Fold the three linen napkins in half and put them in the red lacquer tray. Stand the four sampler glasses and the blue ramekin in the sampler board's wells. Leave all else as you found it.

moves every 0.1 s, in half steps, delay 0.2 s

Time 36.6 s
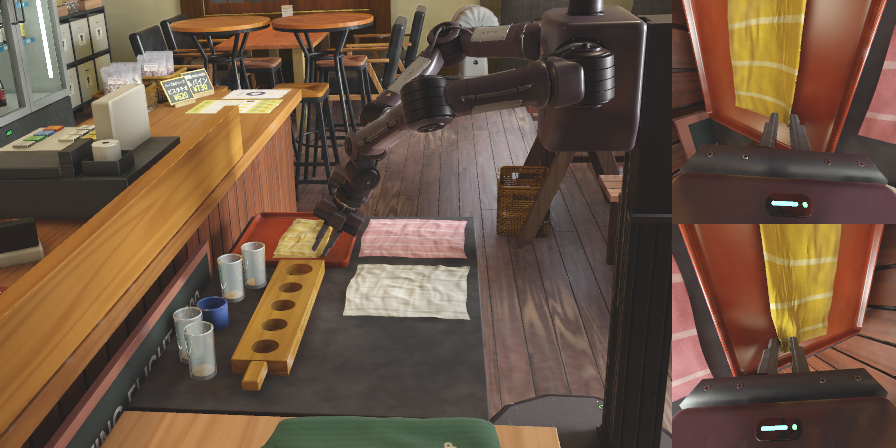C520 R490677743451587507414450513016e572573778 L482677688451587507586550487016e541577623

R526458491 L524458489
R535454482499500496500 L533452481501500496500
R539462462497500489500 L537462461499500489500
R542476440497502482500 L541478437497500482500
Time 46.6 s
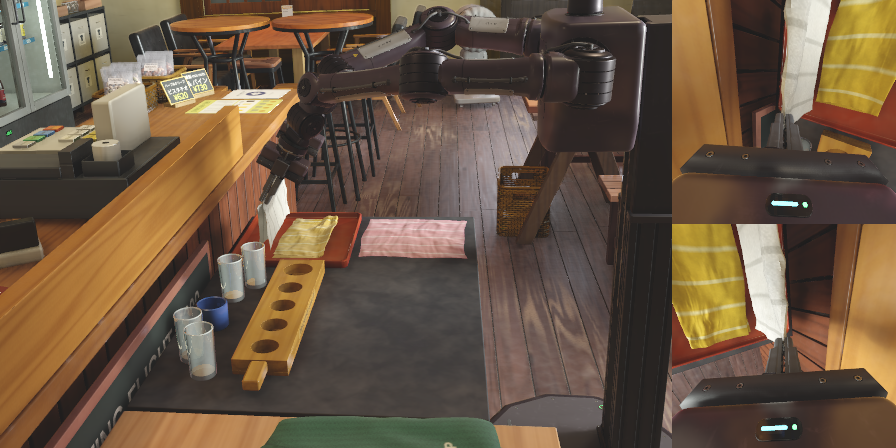C520 R460645746451587507414450512002e564561760 L452645690451587507586550488002e541567637

hold
hold
hold
hold
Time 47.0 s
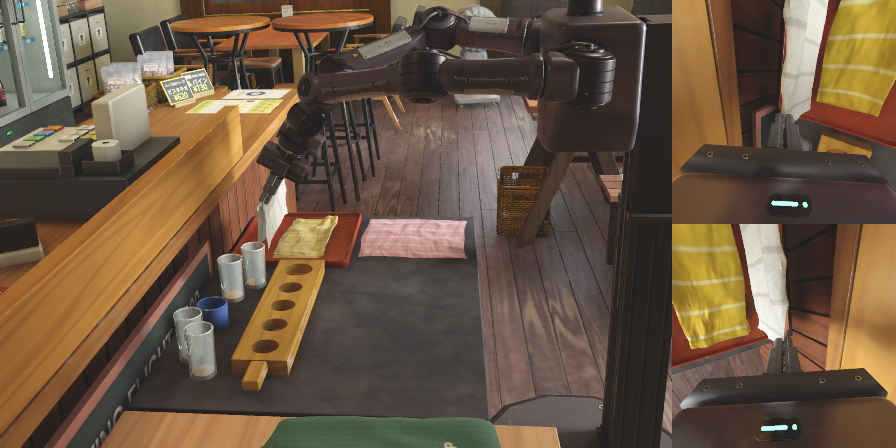C520 R460645746451587507414450512002e564561760 L452645690451587507586550488002e541567637

R518514497 L518512495
R533530496 L533530494
R544542495e506510521 L544542493e499512477
R548546494e509520526 L549548492
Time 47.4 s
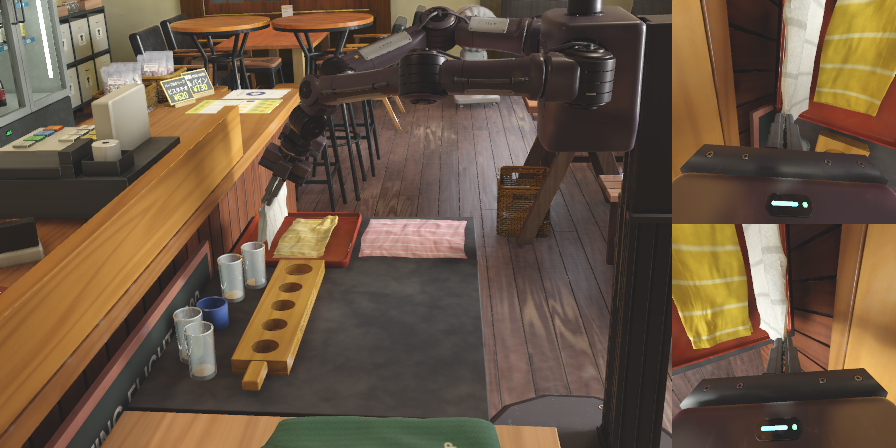C520 R462648745451587507414450512002e564561761 L454647690451587507586550488002e541567636

R550550493e510530528 L549550490
R550552495 L549552492
R548550494 L548550494
R549550492 L550550493
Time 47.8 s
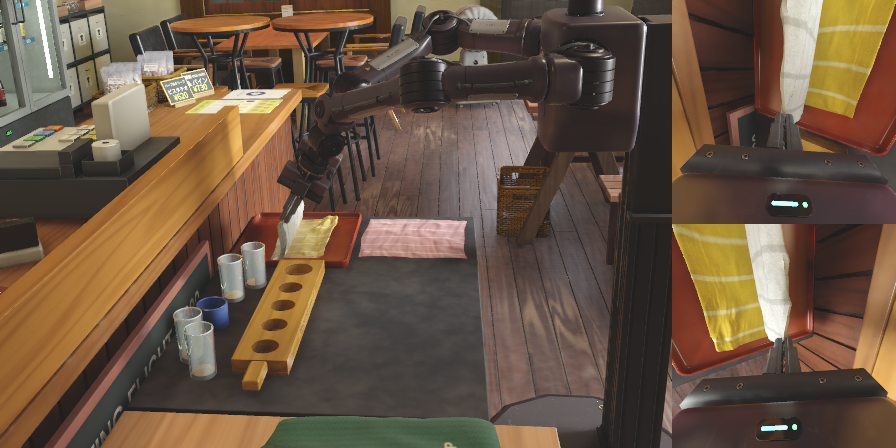C520 R472659744451587507414450512002e567564769 L464658688450587507586550488002e540570628

R549546492 L549546492
R548544494 L547542492
R545536495 L546536493
R544530495 L544530493e502512494
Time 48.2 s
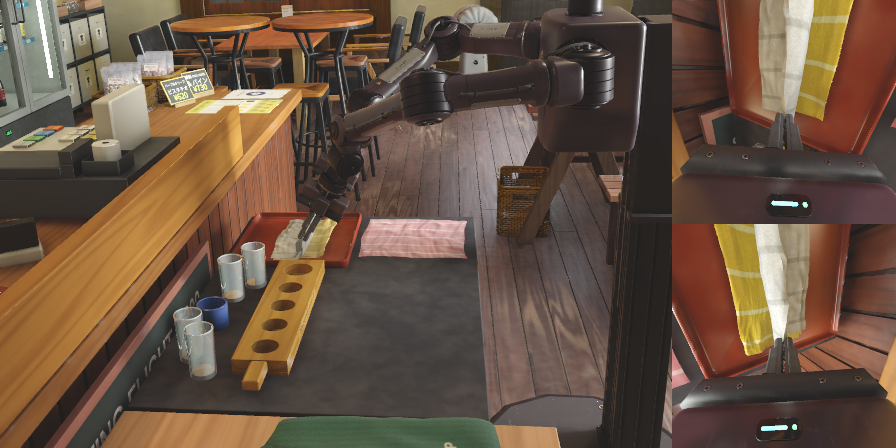C520 R482670742451587507414450512002e570569774 L474669687450587507586550488002e541574623

R539524495 L540524494e501508496
R533518496 L533518496
R520510496 L520510496
hold
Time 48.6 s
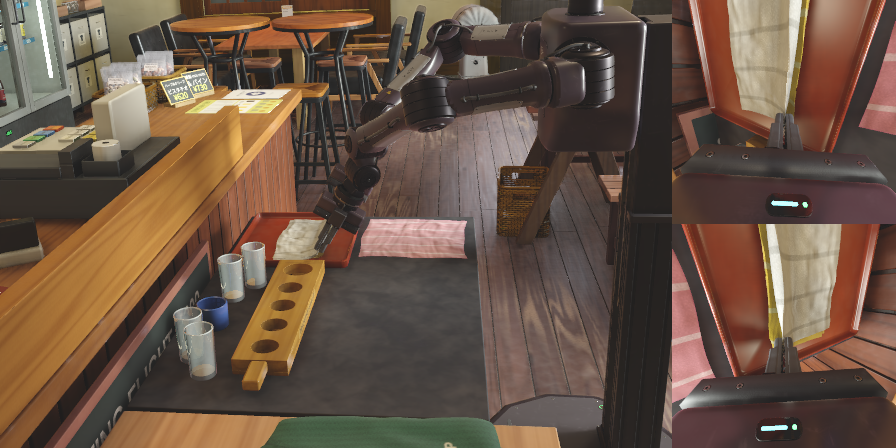C520 R491676741451587507414450512002e572571777 L483676686450587507586550488002e541577620

R503498499
hold
hold
hold
L503498499
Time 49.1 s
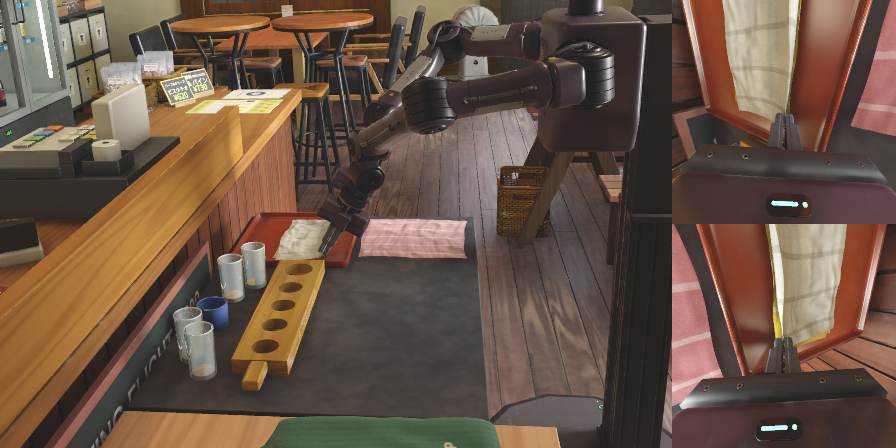C520 R493677741451587507414450512002e572572778 L484677686451587507586550488002e541578619

R501496498 L503498497
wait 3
R502498501500500500514 L503498499500500500514
hold
hold
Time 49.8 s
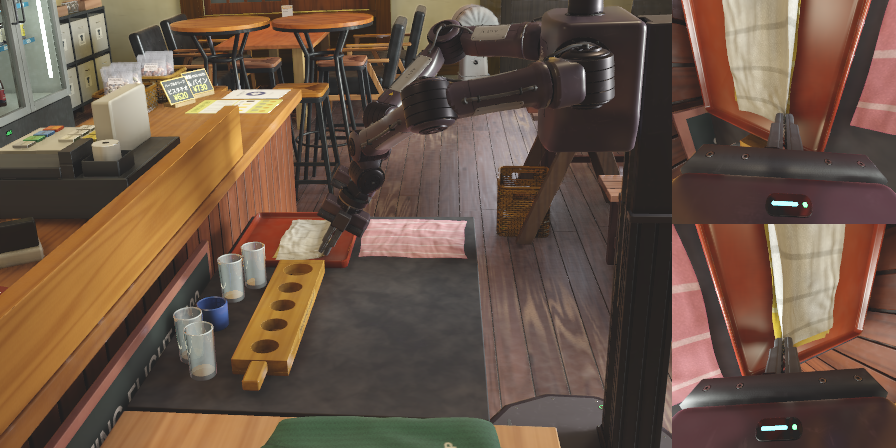C520 R492677741451587507414450512002e572572778 L485677685451587507586550488002e541578619

hold
hold
hold
R507488498 L506490500
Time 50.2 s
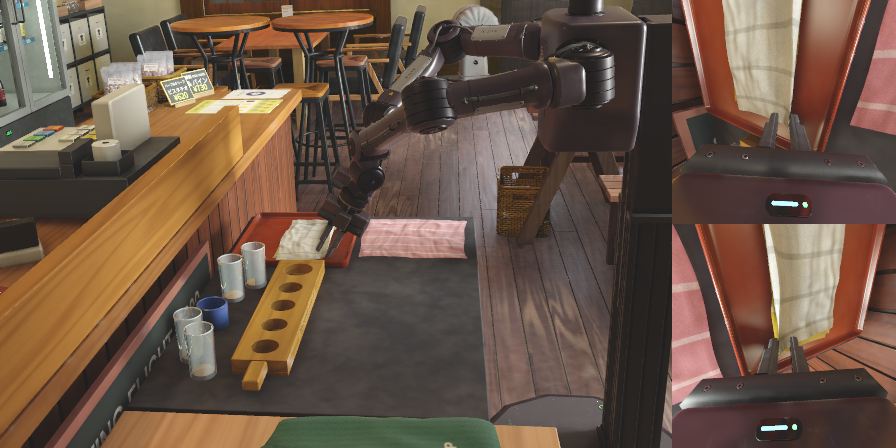C520 R492677741451587507414450512016e572572778 L485677685451587507586550488016e541577619

R516472497e503482505 L515472498
R530458497499500497500e508470513 L528456496501500498500
R547452498499500491500 L545452495499500491500
R562460496498500480500 L562460496498500480500
